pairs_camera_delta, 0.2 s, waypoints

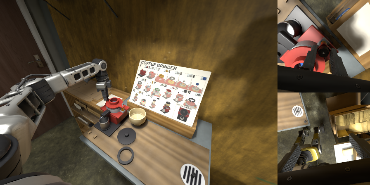R 372 8 0, 0 84 54, 86 27 -43, 110. L -210 28 661, 0 84 54, -2 -54 84, 30. Base. Camera 548, 0 -84 -54

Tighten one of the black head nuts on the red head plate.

R: position x=+0 y=+0 z=+0 | L: position x=+0 y=+0 z=+0 rotation rx=+0.0 ry=-20.6 rz=-13.3
